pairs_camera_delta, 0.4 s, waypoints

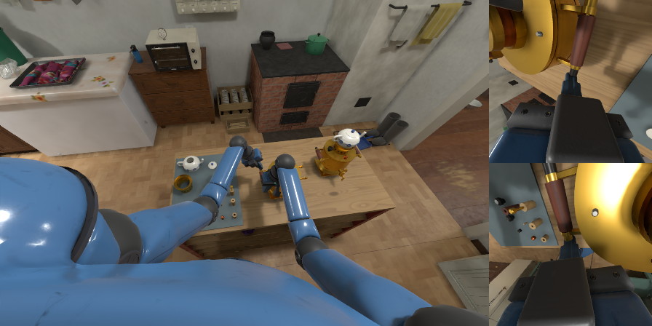R 100 127 862, -26 56 78, 96 4 28, 0. L 83 17 930, 50 44 75, -86 38 35, 0. Base. Head 14 56. Camera 945, 0 -56 -83

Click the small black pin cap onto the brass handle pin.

R: position x=-1 y=-10 z=+3 rotation rx=+2.4 ry=+0.1 rz=+0.7 grip=+1 | L: position x=+2 y=+11 z=-3 rotation rx=-2.6 ry=+0.9 rz=+0.9 | base forward=+0 left=+0 turn_left=+0.0
